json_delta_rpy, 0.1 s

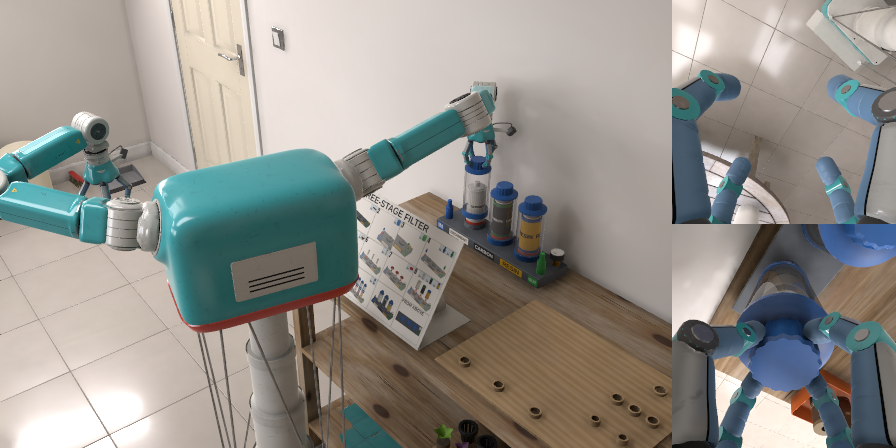R 285 -767 259, 1 0 -100, -6 100 0, 41, tips 0 -26 122, 27 0 122, 0 29 122, -28 0 122. L 355 294 346, 0 0 -100, -9 -100 0, 80, tips 0 46 123, 47 0 123, 0 -47 123, -46 0 123. Base. Camera -1408 338 1259, 80 -30 -52, -38 -92 -5

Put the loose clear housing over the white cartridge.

{"right": {"position": {"x": 0.5, "y": 0.7, "z": -2.3}, "grip": 0.21}}
